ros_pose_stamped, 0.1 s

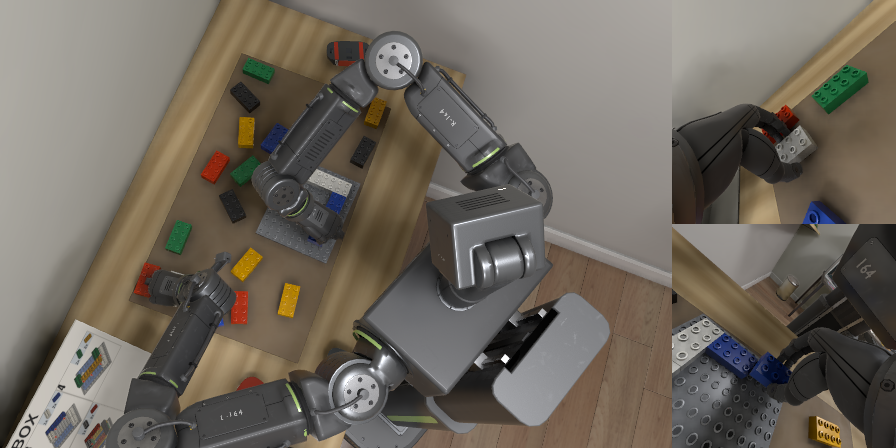R 307 -8 70, -1 -1 -100, -94 -34 1, 27, tips 13 18 104, 19 58 105, 5 58 105, -9 36 47, -18 35 43. L 441 277 28, 0 0 -100, -91 -42 0, 37, tips 13 -14 104, 20 -65 105, 5 -64 105, -8 -34 55, -18 -32 50. Base. Camera 137 322 1346, 12 -27 -96, -73 -67 10
right_pose: {position: {x: 0.3070, y: -0.0083, z: 0.0705}, orientation: {x: 0.818, y: -0.576, z: -0.001, w: 0.005}}
right_gripper: {position: 0.0268}
right_thumb: {thumb_x: 0.0130, thumb_y: 0.0185, thumb_z: 0.1042}
right_index: {index_x: 0.0194, index_y: 0.0580, index_z: 0.1053}
right_middle: {middle_x: 0.0054, middle_y: 0.0577, middle_z: 0.1050}
right_ring: {ring_x: -0.0088, ring_y: 0.0357, ring_z: 0.0468}
right_little: {little_x: -0.0183, little_y: 0.0354, little_z: 0.0430}
left_pose: {position: {x: 0.4407, y: 0.2773, z: 0.0282}, orientation: {x: 0.842, y: -0.540, z: 0.001, w: 0.001}}
left_gripper: {position: 0.0373}
left_thumb: {thumb_x: 0.0128, thumb_y: -0.0144, thumb_z: 0.1041}
left_index: {index_x: 0.0199, index_y: -0.0645, index_z: 0.1052}
left_middle: {middle_x: 0.0052, middle_y: -0.0640, middle_z: 0.1050}
left_ring: {ring_x: -0.0084, ring_y: -0.0337, ring_z: 0.0553}
left_little: {little_x: -0.0183, little_y: -0.0324, little_z: 0.0499}
base: {forward: 0.0000, left: 0.0000, turn_left: 0.000}

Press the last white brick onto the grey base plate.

right_pose: {position: {x: 0.3004, y: -0.0019, z: 0.0545}, orientation: {x: 0.820, y: -0.572, z: 0.000, w: 0.005}}
right_gripper: {position: 0.0118}
right_thumb: {thumb_x: 0.0141, thumb_y: 0.0334, thumb_z: 0.1003}
right_index: {index_x: 0.0189, index_y: 0.0512, index_z: 0.1031}
right_middle: {middle_x: 0.0053, middle_y: 0.0508, middle_z: 0.1025}
right_ring: {ring_x: -0.0084, ring_y: 0.0354, ring_z: 0.0467}
right_little: {little_x: -0.0180, little_y: 0.0355, little_z: 0.0431}
left_pose: {position: {x: 0.4407, y: 0.2774, z: 0.0279}, orientation: {x: 0.842, y: -0.540, z: 0.001, w: 0.001}}
left_gripper: {position: 0.0377}
left_thumb: {thumb_x: 0.0129, thumb_y: -0.0142, thumb_z: 0.1041}
left_index: {index_x: 0.0197, index_y: -0.0651, index_z: 0.1052}
left_middle: {middle_x: 0.0052, middle_y: -0.0645, middle_z: 0.1051}
left_ring: {ring_x: -0.0084, ring_y: -0.0337, ring_z: 0.0551}
left_little: {little_x: -0.0182, little_y: -0.0323, little_z: 0.0499}
base: {forward: 0.0000, left: -0.0001, turn_left: 0.000}
